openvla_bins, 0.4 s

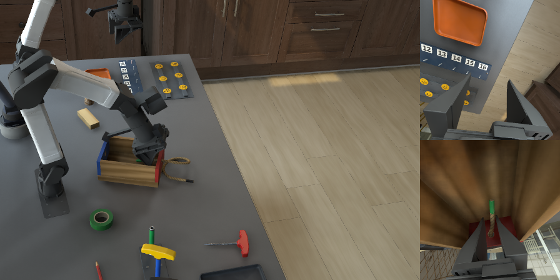R -185 63 1476, 40 71 58, 9 -66 75, 24. L -361 -390 1843, -10 76 64, -38 -62 68, 75. Camera 1075, 9 -75 -66

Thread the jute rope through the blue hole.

128 130 129 127 128 129 0 128 128 128 128 128 128 255
